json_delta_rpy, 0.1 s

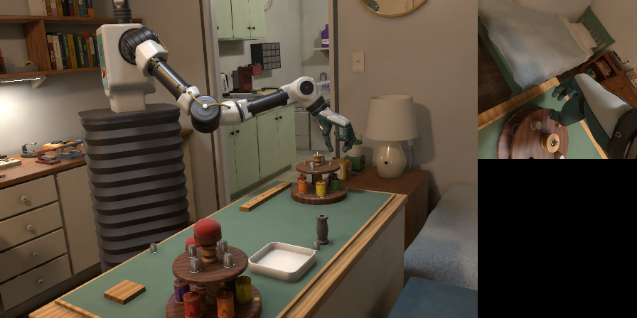R 541 -527 159, 0 0 -100, 88 -47 0, 26, tips 15 26 124, 24 67 126, 6 68 125, -10 40 66, -21 39 60. Base. Camera -271 -1670 479, 37 90 -24, 92 -39 -7

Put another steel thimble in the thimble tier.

{"base": {"forward": -0.1, "left": -0.2, "turn_left": -0.1}}
